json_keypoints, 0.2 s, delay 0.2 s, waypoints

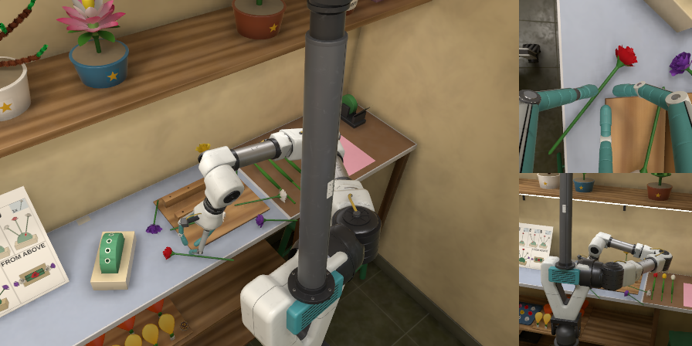R 451 -17 60, 27 22 -94, 82 -56 11, 22, tips 0 -18 200, 15 9 200, -15 9 200. Base. Camera -251 414 1152, 51 -50 -70, -66 -75 5
{"arm": {"points": [418.7, -43.2, 172.9, 433.9, -5.4, 58.0, 468.5, -28.9, 62.6], "thumb": [0.0, -17.7, 199.9], "index": [14.8, 8.7, 199.7], "middle": [-14.9, 9.0, 199.6]}, "base": [0.0, 0.0, 0.000]}

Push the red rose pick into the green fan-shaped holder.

{"arm": {"points": [438.3, -13.4, 186.3, 443.4, 7.9, 66.5, 474.9, -19.7, 70.3], "thumb": [0.0, -17.6, 199.8], "index": [15.2, 8.9, 199.7], "middle": [-15.0, 9.0, 199.6]}, "base": [0.1, 0.5, 0.000]}
